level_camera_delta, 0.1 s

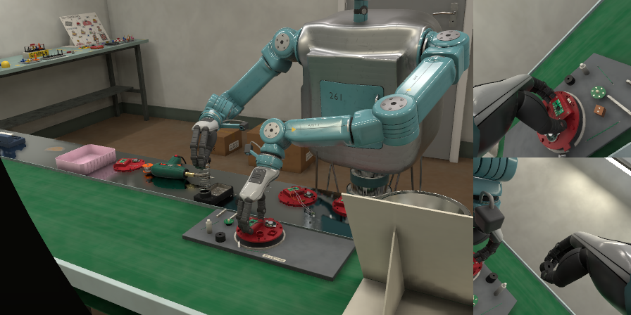R -119 447 1144, -19 77 -62, -22 -64 -73, 15, tips 15 30 124, 24 62 126, 7 59 125. L 8 577 1052, 1 100 1, 53 -1 85, 48, tips 15 -16 124, 24 -78 125, 7 -79 125. Base. Camera 624, -2 36 93, 100 6 0

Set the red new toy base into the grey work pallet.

R500500500500500500485t501519494i498490497m499490495 L500509499501500499486t502479496i499511498m500510498
